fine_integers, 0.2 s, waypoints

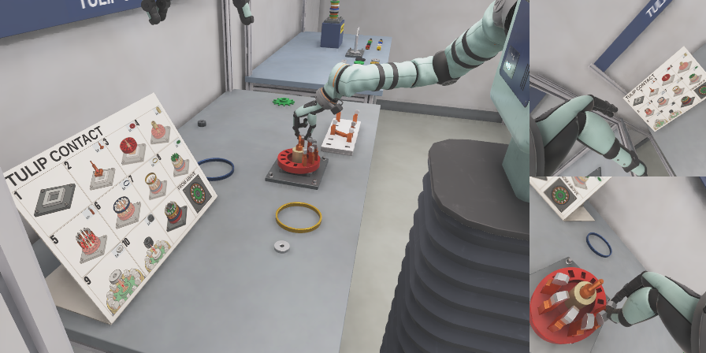R 462 -322 93, 2 -4 -100, 100 -4 2, 3, tips 14 29 105, 14 51 106, 5 38 53. L 466 277 500, 0 0 -100, -99 -14 0, 81, tips 13 10 103, 18 -89 104, 3 -89 105. Base. Camera 266 684 563, 25 -82 -51, -95 -30 1
46242,-32170,9265,22391,21475,-162,275,1356,2898,10496,1449,5051,10591,528,3815,5285,46603,27700,50030,-23677,20631,-8,8060,1270,1029,10332,1783,-8900,10427,342,-8949,10526,0,0,0

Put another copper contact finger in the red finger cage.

46241,-32179,9258,22392,21475,-162,879,1356,2498,10496,1349,5350,10591,528,3715,5685,46614,27684,50033,-23678,20630,-9,8060,1269,1029,10332,1784,-8900,10427,342,-8949,10526,3,-6,-2
